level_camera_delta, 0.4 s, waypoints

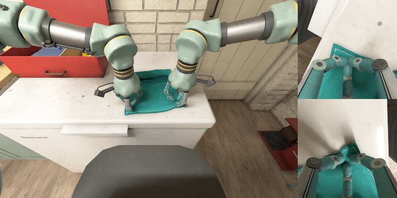R 112 385 339, -3 100 0, -73 -2 -68, 12, tips 0 -15 145, 11 7 145, -12 7 145. L -71 387 314, 2 100 0, -89 2 45, 0, tips 0 10 142, 7 -3 142, -6 -3 142. Base. Head 0 48. Camera 401, 0 75 67, 100 0 0

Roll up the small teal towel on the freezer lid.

R500502500501501500489t500519491i478487485m523487485 L500501499501499500500t500490495i486507492m514507492 B500500500
